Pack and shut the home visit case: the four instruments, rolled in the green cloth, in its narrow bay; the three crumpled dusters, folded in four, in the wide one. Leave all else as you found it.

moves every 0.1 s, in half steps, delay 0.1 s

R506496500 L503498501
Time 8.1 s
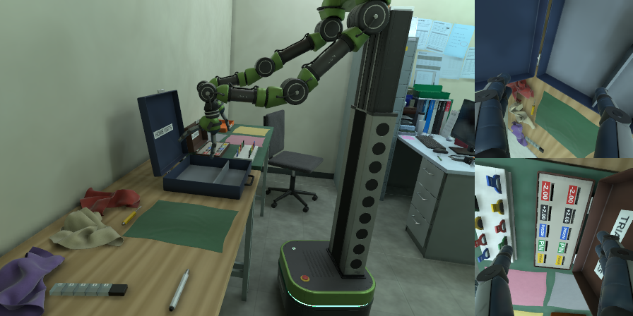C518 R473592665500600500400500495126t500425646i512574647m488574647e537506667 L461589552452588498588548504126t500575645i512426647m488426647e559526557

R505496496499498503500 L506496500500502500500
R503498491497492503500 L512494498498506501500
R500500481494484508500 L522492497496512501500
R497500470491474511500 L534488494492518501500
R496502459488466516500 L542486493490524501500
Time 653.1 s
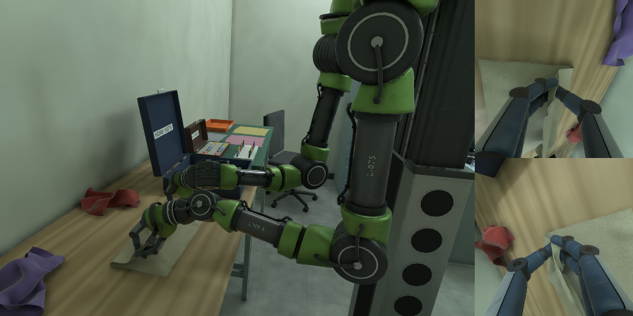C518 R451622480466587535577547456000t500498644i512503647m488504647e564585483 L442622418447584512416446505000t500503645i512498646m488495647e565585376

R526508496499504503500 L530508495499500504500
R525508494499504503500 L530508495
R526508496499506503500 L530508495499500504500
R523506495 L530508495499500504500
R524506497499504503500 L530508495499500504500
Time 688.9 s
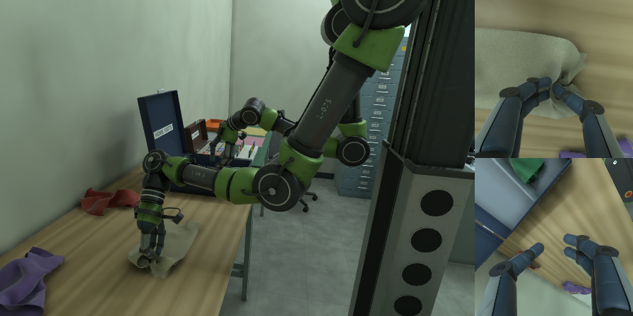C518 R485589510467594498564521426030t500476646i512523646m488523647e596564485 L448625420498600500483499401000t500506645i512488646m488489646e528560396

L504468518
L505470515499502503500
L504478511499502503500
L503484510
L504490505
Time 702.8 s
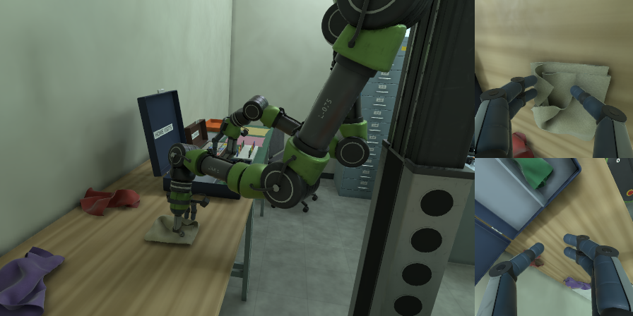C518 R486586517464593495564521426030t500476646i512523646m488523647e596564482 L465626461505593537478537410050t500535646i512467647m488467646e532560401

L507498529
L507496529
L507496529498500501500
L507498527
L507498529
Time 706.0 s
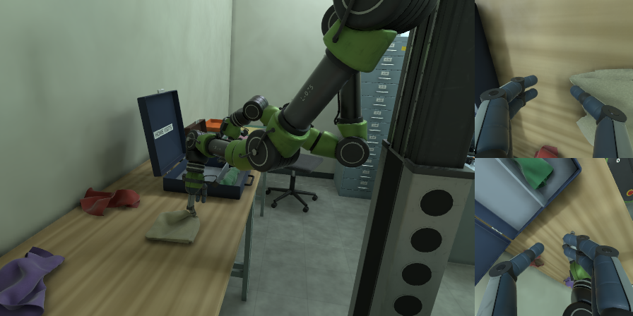C518 R486586517464593495564521426030t500476646i512523646m488523647e596564482 L470624490503596529477529407050t500535646i512467647m488467646e524549423

L502470493491504511500
L498464480490506514500
L497462465488506514500
L494464454488508514500
L492472442487506512500
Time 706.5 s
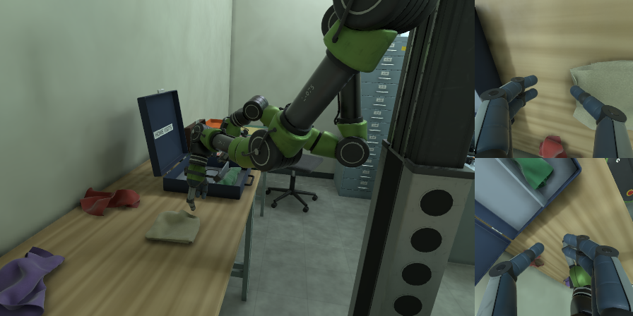C518 R486586517464593495564521426030t500476646i512523646m488523647e596564482 L469619488497597523473521406050t500534646i512467647m488467646e526550422

L489478432489504512500
L489484426489502512500
L488486424491502511500
L490486428490504509500
L490488436492502509500
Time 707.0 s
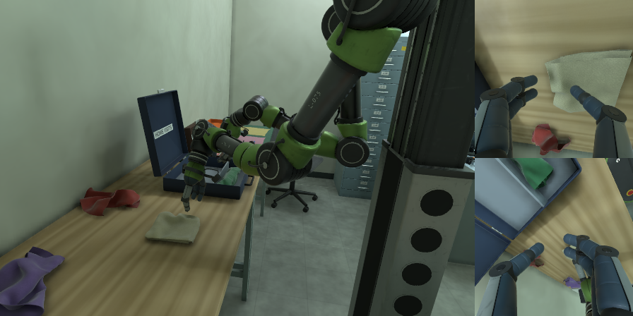C518 R486586517464593495564521426030t500476646i512523646m488523647e596564482 L467614475490598515468511406050t500534646i512467647m488467646e531555414

L492490450494502506500
L495494464
L498496480497500503500
hold
hold
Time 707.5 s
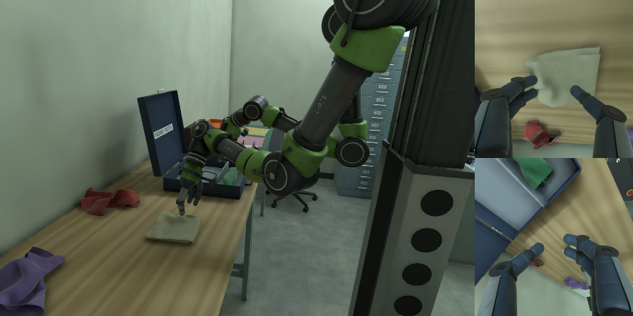C518 R486586517464593495564521426030t500476646i512523646m488523647e596564482 L465612466486598512467506406050t500534646i512467647m488467646e533558409

hold
L503500495t500496500i500504500m500504500
L501502489499498498500t500495500i500505500m500505500
L499508477497496497500t500495500i500505500
L498512467494494494500t500495500i500505500m500505500
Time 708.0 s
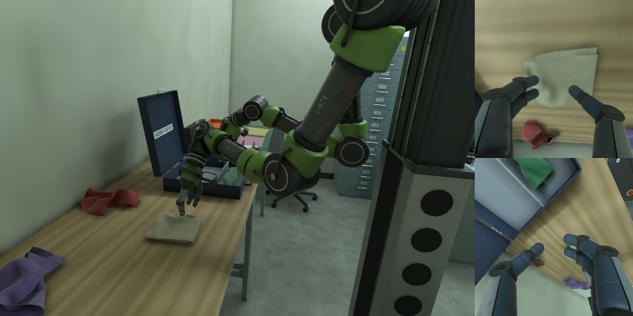C518 R486586517464593495564521426030t500476646i512523646m488523647e596564482 L465613464486598511467505406044t500531646i512470647m488470646e534558408

L499516456493490492500t500495500i500505500m500505500
L496518449493488490500t500496499i500503499m500503499
L498522446493488490500t500487496i500510497m500510497
L498524446492488488500t500496499i500503499m500503499
L499526452493490490500t500490498i500508499m500507499
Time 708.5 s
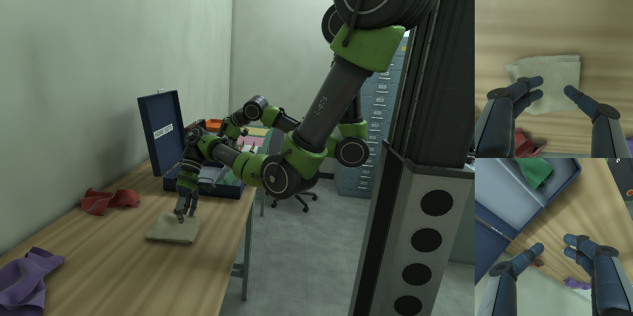C518 R486586517464593495564521426030t500476646i512523646m488523647e596564482 L464617454492600504475502403023t500520643i512479645m488479645e532559406

L499528458493490490500t500505502i500497502m500497502
L498530467495492491500
L500532473497492490500t500507502
L498530482
L500528487499496496500i500499500
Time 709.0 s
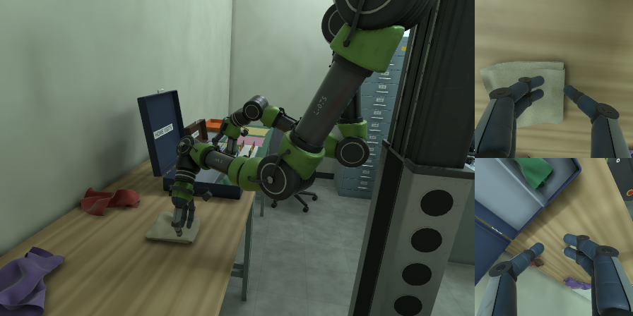C518 R486586517464593495564521426030t500476646i512523646m488523647e596564482 L464623448499600501481500402030t500524645i512476647m488477647e530558405

L502524493499498498500m500499500
L503520495
L501514497
L501510497
hold
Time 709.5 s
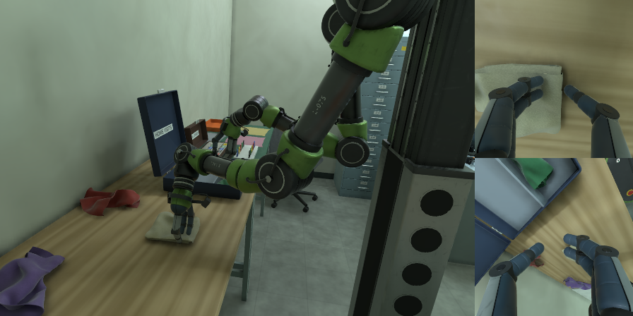C518 R486586517464593495564521426030t500476646i512523646m488523647e596564482 L464627447500600500482500402031t500525646i512476647m488476647e530558406

hold
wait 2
L502500499
L502502499
hold
L502504499
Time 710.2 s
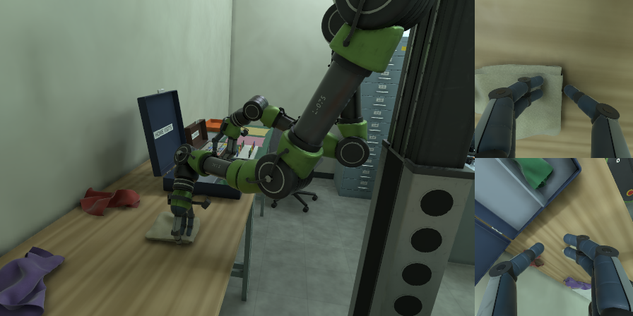C518 R486586517464593495564521426030t500476646i512523646m488523647e596564482 L464628447500600500482500402031t500525646i512476647m488476647e529558406

L502504499
L501506497
hold
L501504497
L501504497
hold
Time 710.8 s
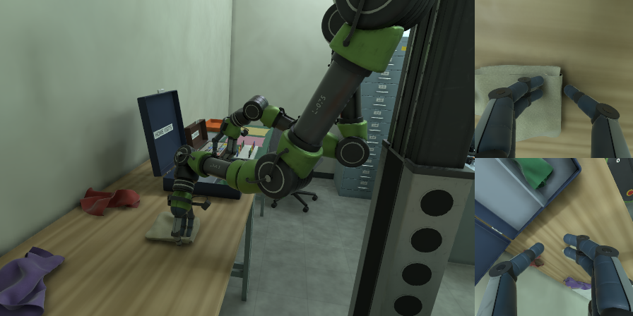C518 R486586517464593495564521426030t500476646i512523646m488523647e596564482 L464629447500600501482500402031t500525646i512476646m488476647e529558406

L501504497
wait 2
Lt500495500i500504500m500505500
hold
Lt500495500
Lt500495500i500504501m500505500
Lt500495500m500505500
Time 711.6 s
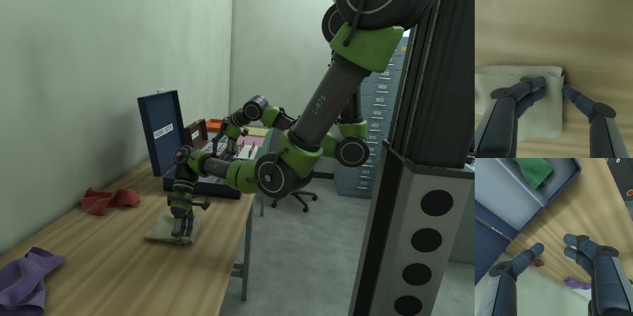C518 R486586517464593495564521426030t500476646i512523646m488523647e596564482 L464629447500600501482501402023t500520646i512480646m488480647e529558406

Lt500495500i500504501m500505500
Lt500495500i500504500m500505500
Lt500495500i500505500m500505500
Lt500495500i500505500m500505500
Lt500494500m500506500
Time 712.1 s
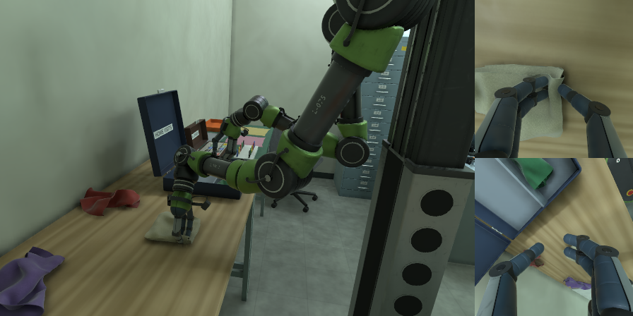C518 R486586517464593495564521426030t500476646i512523646m488523647e596564482 L464629447500600501482501402012t500514646i512483646m488486647e529558406

Lt500493499i500502500m500506499
Lt500498499i500499500m500506499
Lm500507499
L503502497t500495498i500501500m500502499
Lt500483493i500509497m500510495
L503504497t500472486i500518493m500519491
Lt500466479i500524489m500525487
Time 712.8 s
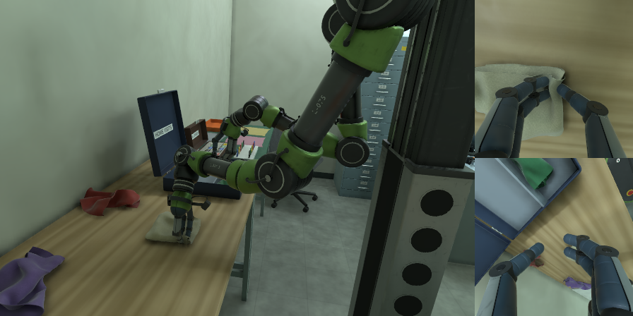C518 R486586517464593495564521426030t500476646i512523646m488523647e596564482 L464629447500600501482501402006t500511646i512485646m488490646e529558406

hold
Lt500472481i500517492
hold
hold
Lt500472482
hold
hold
L501504497
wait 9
R497500499t500499500i500501500m500501500 L501502496500504500500
R494502495500498500500 L498502494500508500500
R487504493501496497500 L493500492500514500500
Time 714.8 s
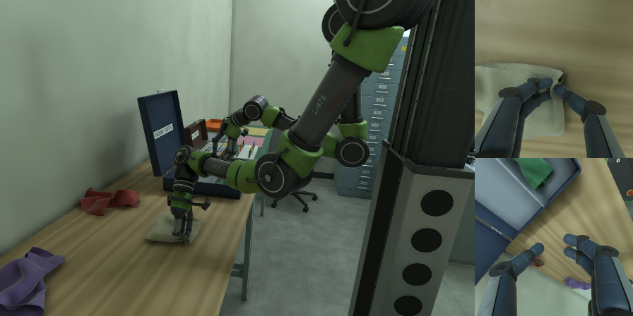C518 R486586517464593495564521426030t500476646i512523646m488523647e596564482 L464629447500600501481501402000t500508645i512490644m488492645e529558406

R480506490501492497500 L488500487498520501500
R473508488501490496500 L483498485498528501500
R469510487501488496500 L477498482498534501500
R468510485503488495500 L476496483501538502500
R465510484503488495500 L476496483501538502500
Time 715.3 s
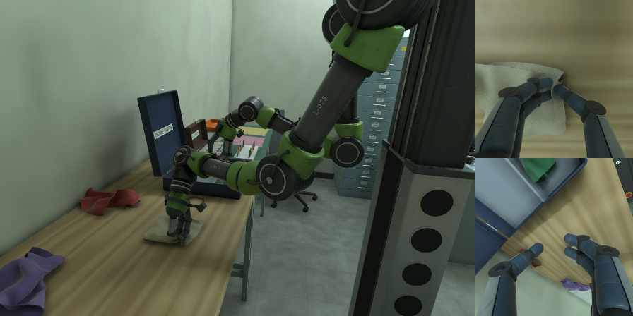C518 R482588516466594494568519429032t500475646i512524647m488524647e592565484 L461629445500600500467500406000t500508645i512490644m488493645e530559404

R465510484503488495500 L476496484501538504500m500520490
R465510484503488495500 L475498487501538504500
R467512483501488496500 L473498488501538504500
R467514481501488496500 L472498490504538505500
R469514481501488496500 L472498492504538505500
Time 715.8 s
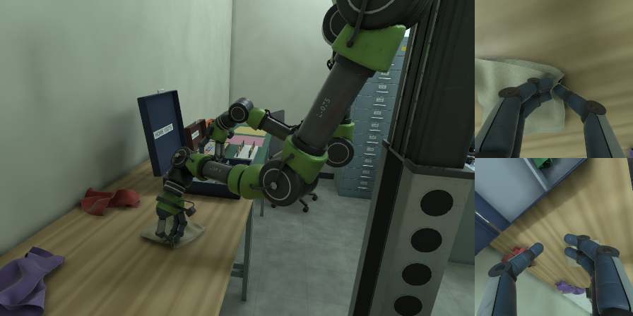C518 R474590513470595492574518435032t500475646i512524647m488524647e584566486 L456629442499600501443500418000t500507644i512491644m488493645e532560401

R470514478501488496500 L473500494504538505500
R472514477503486495500 L471498495504538505500
R472516477501486497500 L472498496506538505500
R472516477501486497500 L472498498506538505500
R472516477501488497500 L473500500506538506500
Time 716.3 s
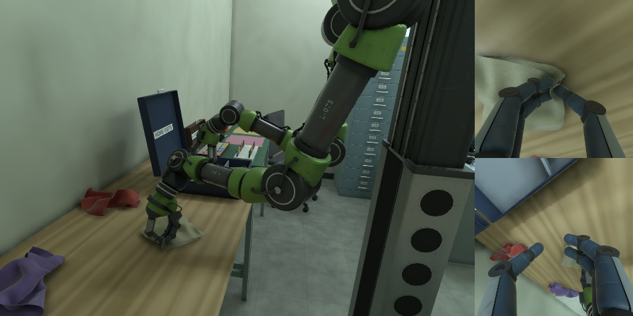C518 R468594509474596491580516442032t500475646i512524647m488524647e578566488 L449628442497600504423500436000t500507644i512491644m488493645e533561398

R471516476501488496500 L473500500508538506500
R471516476501488496500 L473500502508536506500
R472516477503488495500 L471498503508536506500
R472516477503488497500 L473498507510536505500
R472516477503488497500 L473498507509536503500
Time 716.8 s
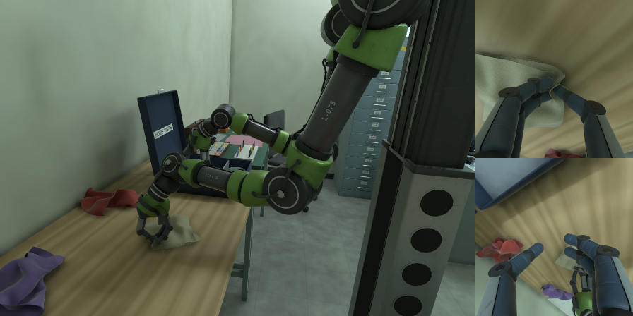C518 R462597504478597489585514450032t500475646i512524647m488524647e572566489 L444628442496599510409500458000t500507644i512491644m488493645e533561396

R472516477501486497500 L473498508509536503500
R473516475501486496500 L474498510511536503500
R471516476501486496500 L476500512511536503500
R471516476501488496500 L477500514513538502500
R472516477501488497500 L479500513513538502500
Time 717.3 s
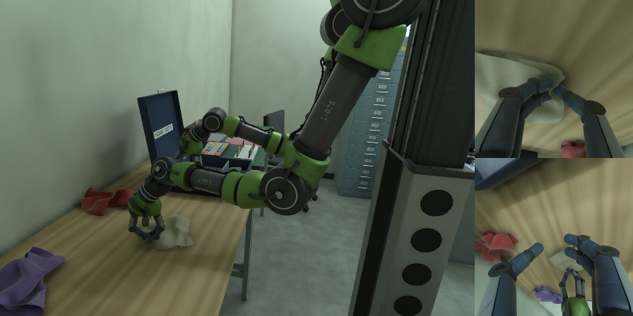C518 R456601500482598489590512458032t500475646i512524647m488524647e566566489 L438628444497598518402501482000t500507644i512491644m488493645e531561395

R472514477503488497500 L480498515513536502500
R474516477503488497500 L478498515513534502500
R474514479503488497500 L480498517513532500500
R477512482501490497500 L481500514513528500500
R483508486501492497500 L487498512511522501500
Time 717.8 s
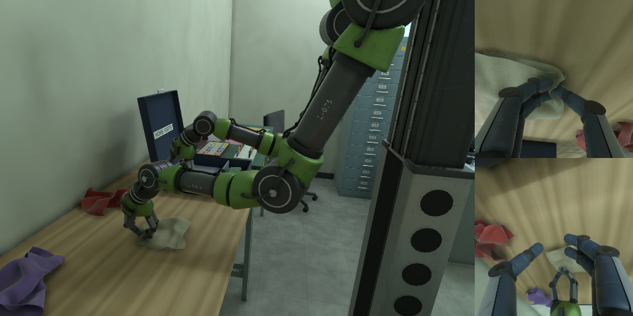C518 R450604495486598489594510466032t500475646i512524647m488524647e560565489 L434628448502597526400501507000t500506644i512491643m488493645e527560394

R488506489 L492500507506516500500
R496504493500496500500 L497500503
R499500496500498500500
hold
R502498499
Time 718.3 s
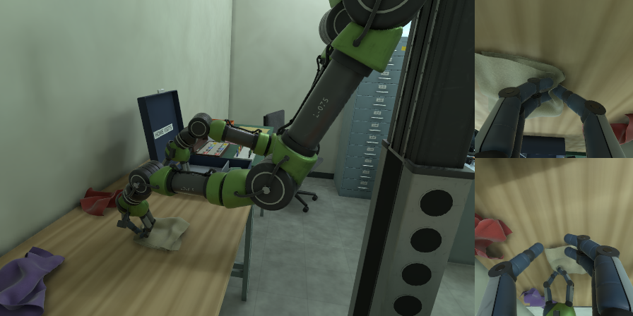C518 R448606493487599489595509470032t500475646i512524647m488524647e557564489 L432628449506595530402500518000t500506644i512491643m488493645e523559395

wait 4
R503498501
hold
hold
hold
R499502496
R495506491502498499500
R490510480
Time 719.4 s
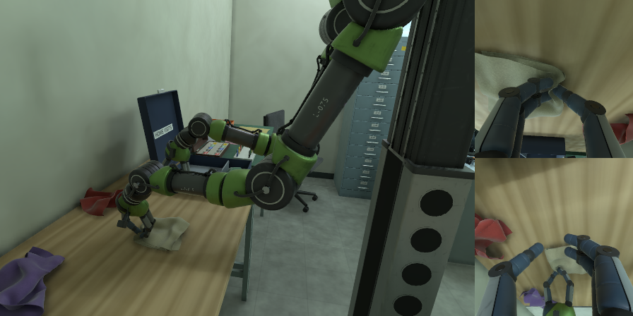C518 R448606493487599489595509470032t500475646i512524647m488524647e557564489 L432628449506595530402500518000t500506644i512491643m488493645e523558395

R483514472503496497500
R477520461503494497500
R473526456503492495500
R472528452503492495500
R472528450503492495500
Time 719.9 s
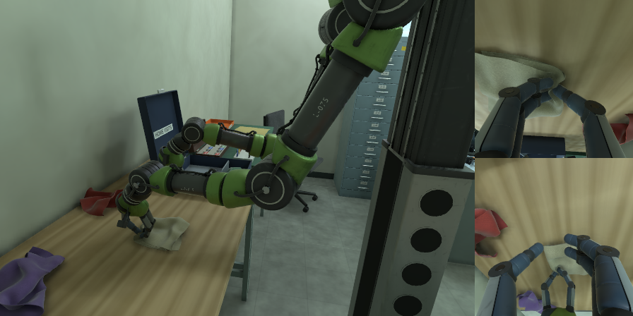C518 R443610487490599491596507474032t500475646i512524647m488524647e553563488 L432628449506595530402500518000t500506644i512491643m488493645e523558395

R472528450505492494500
R472528450505492496500
R473528456505494496500
R477530459505494494500
R480530469505494494500
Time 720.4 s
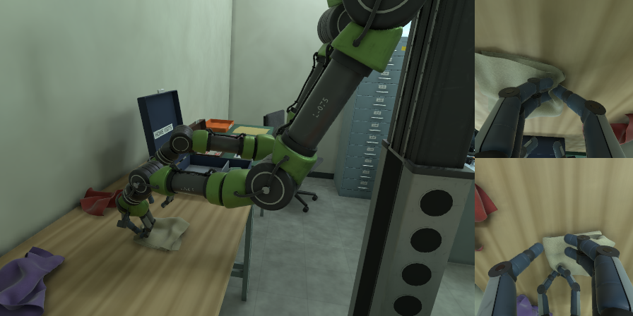C518 R438616477494600494598504479032t500475646i512524647m488524647e545561485 L431628449506595530402500518000t500506644i512491643m488493645e523558395

R483532472503494495500
R487530479503494495500
R491530484503496497500
R493528490503496497500
R496528493
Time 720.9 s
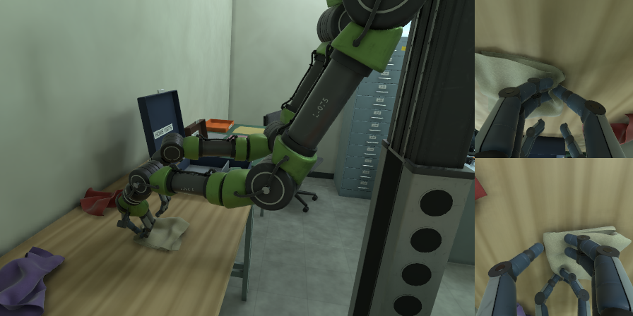C518 R434623473498600496598501483032t500475646i512524647m488524647e538558483 L431628449506595530402500518000t500506644i512491643m488493645e523559395

R496522495
R501518497
R502514499
hold
R502504499
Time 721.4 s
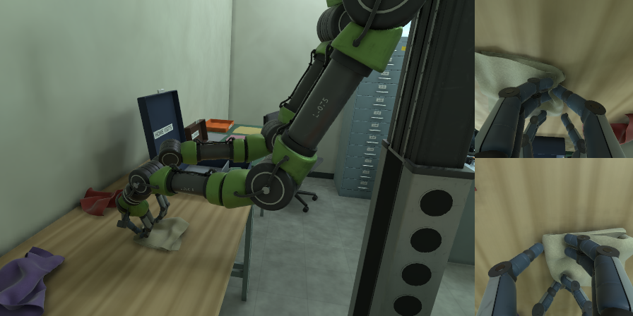C518 R434627472499600496599500484032t500475646i512524647m488524647e536557483 L432628449506595530402500518000t500506644i512491643m488493645e523559395

hold
R502500499
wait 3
R503502501
R502504499
R502506499
hold
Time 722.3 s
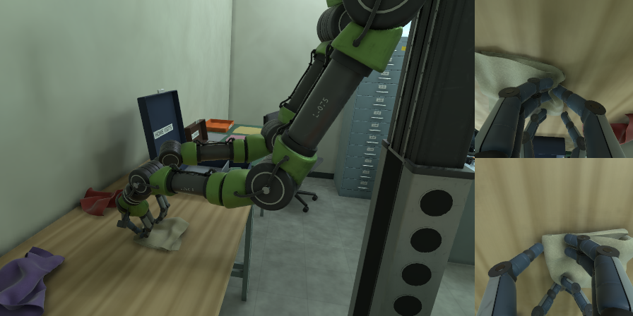C518 R434628472499600497599500484032t500475646i512524647m488524647e536557483 L432628449506595530402500518000t500506644i512491643m488493645e523559395

R502504499
hold
hold
R500500500
hold
hold
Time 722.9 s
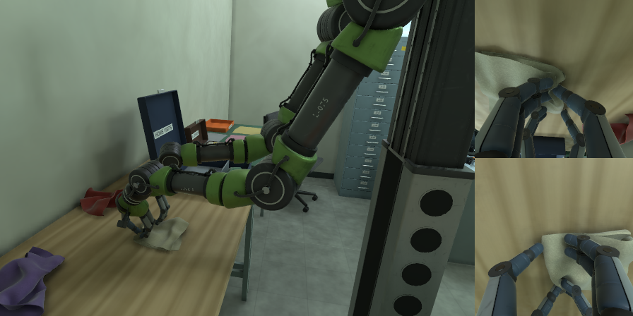C518 R433629472499600497599500484032t500475646i512524646m488524647e536556482 L432628449506595530402500518000t500506644i512491643m488493645e523559395

hold
Rt500504500i500496500m500496500
R504500501t500505500i500495500m500495500
Rt500505500m500495500
R504502501t500505500i500495500m500495500
R502504499t500505500i500495500m500495500
Rt500505500i500495500m500495500
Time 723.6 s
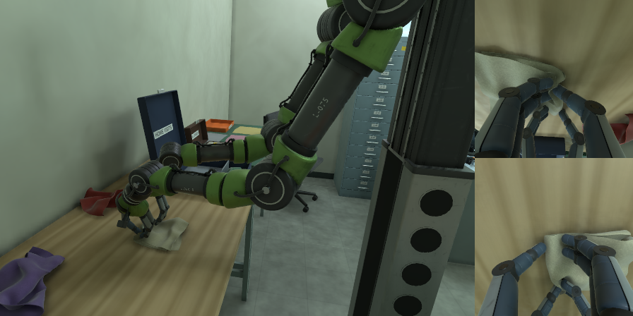C518 R434629472499600496599500484022t500480646i512519647m488519647e536557483 L432628449506595530402500518000t500506644i512491643m488493645e523559395

Rt500506500i500495500m500495500
Rt500506500i500495500m500494500
Rt500506500i500495500m500494500
Rt500507500i500495500m500494500
Rt500507499i500495500m500494499
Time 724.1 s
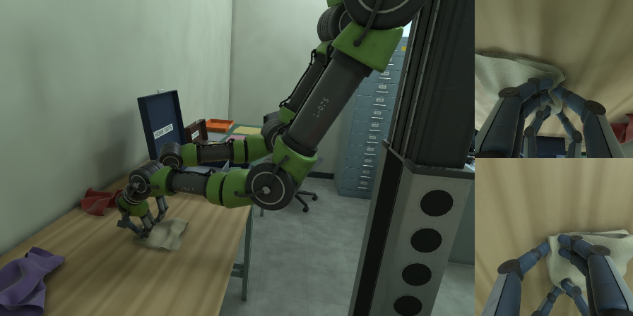C518 R434629472499600496599500484010t500486646i512514647m488513647e536556482 L432628449506595530402500518000t500506644i512491643m488493645e523558395

Rt500508499i500494500m500498499
Rt500503499i500494500
R503502501t500504498i500498499m500497499
Rt500515492i500489495m500487495
Rt500527485i500481490m500479491
Rt500533479i500475487m500473487
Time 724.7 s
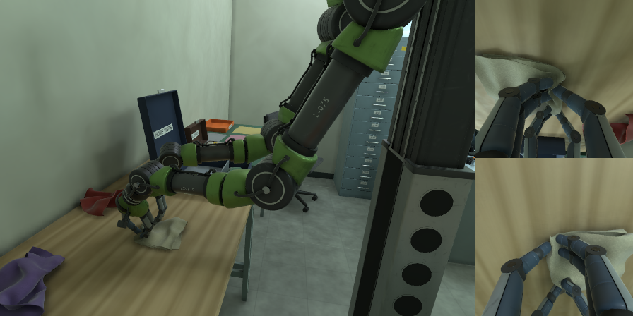C518 R434629472499600496599500484005t500489646i512511647m488513647e536556482 L432628449506595530402500518000t500506644i512491643m488493645e523558395

R504502499m500473487
Rt500530481
R506502498
hold
R506504500
hold
